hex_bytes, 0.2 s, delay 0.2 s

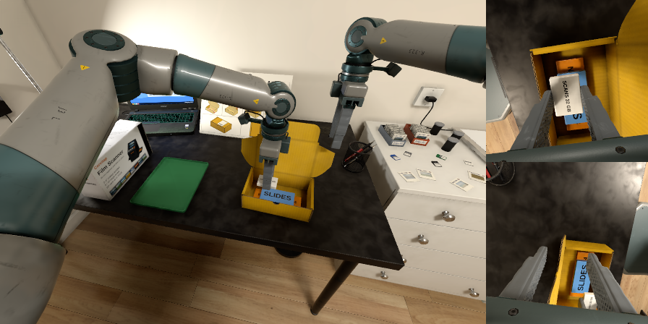R 271 340 509, -3 99 -12, -26 -12 -96, 60. L 78 456 453, -1 100 -1, 27 1 96, 41. Base. Head 12 40. Camera 560, 0 65 76, 100 0 0

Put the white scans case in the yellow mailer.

8008008008008008008767F781A8F6800800800B4F800800800800800
